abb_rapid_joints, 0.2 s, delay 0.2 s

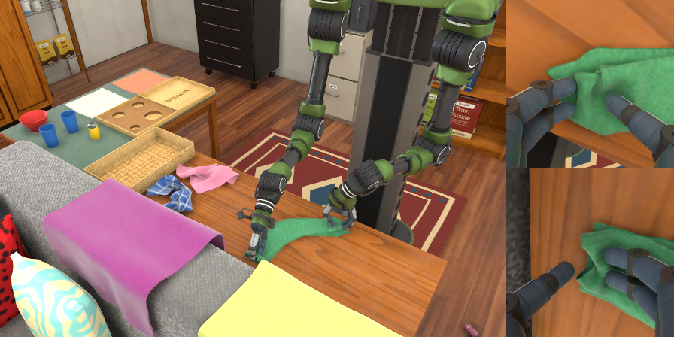R joints -9 15 77 10 -28 166, 703 -110 26, 41 7 -91, -87 -27 -41, 27, tips 0 -23 146, 12 21 146, -12 21 145. L joints -19 -8 111 28 -75 135, 422 53 24, 0 0 -100, 45 -89 0, 26, tips 0 22 145, 12 -21 146, -12 -21 146. Torso joints 539. Base. Camera 1435 430 1065, -64 -47 -61, -58 81 -2
T_ROB_R: MoveAbsJ [-9.3,14.8,77.0,9.8,-28.0,166.1], vmax, fine, tool0;
T_ROB_R: g_MoveTo 26.6;
T_ROB_R: Set_thumb [0.0,-22.6,145.7];
T_ROB_R: Set_index [11.5,21.1,146.2];
T_ROB_R: Set_middle [-11.5,21.2,145.4];
T_ROB_L: MoveAbsJ [-18.8,-8.0,111.4,27.7,-74.5,135.3], vmax, fine, tool0;
T_ROB_L: g_MoveTo 26.0;
T_ROB_L: Set_thumb [0.0,22.3,145.3];
T_ROB_L: Set_index [11.5,-20.8,146.4];
T_ROB_L: Set_middle [-11.5,-20.8,146.4];
Set_torso [539.5];
Set_base [0.0,0.0,0.0];

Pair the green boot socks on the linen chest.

T_ROB_R: MoveAbsJ [-9.3,10.7,92.3,10.5,-40.2,164.2], vmax, fine, tool0;
T_ROB_R: g_MoveTo 29.0;
T_ROB_R: Set_thumb [0.0,-23.4,145.8];
T_ROB_R: Set_index [11.5,22.3,146.8];
T_ROB_R: Set_middle [-11.5,23.5,147.0];
T_ROB_L: MoveAbsJ [-14.0,-6.2,119.6,27.3,-83.7,139.1], vmax, fine, tool0;
T_ROB_L: g_MoveTo 26.2;
T_ROB_L: Set_thumb [0.0,22.1,145.2];
T_ROB_L: Set_index [11.5,-21.1,146.4];
T_ROB_L: Set_middle [-11.5,-21.0,146.6];
